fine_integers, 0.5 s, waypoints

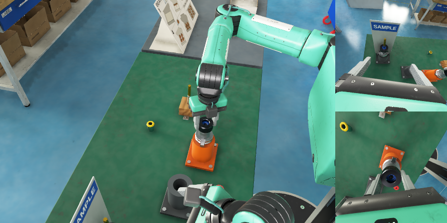R 466 -23 187, 0 0 -100, -89 -46 0, 51. L 486 391 362, 71 -18 -68, -21 -98 3, 110. Base. Camera 429 635 943, 17 -66 -73, -97 -23 -2
46629,-2285,18651,-26842,16324,-30,5142,48626,39097,36169,27658,-2770,11930,11000,0,0,0

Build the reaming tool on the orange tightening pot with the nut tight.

46611,-2226,18401,-29086,11927,-21,6642,48616,39040,36170,27661,-2776,11941,11000,21,-1,9
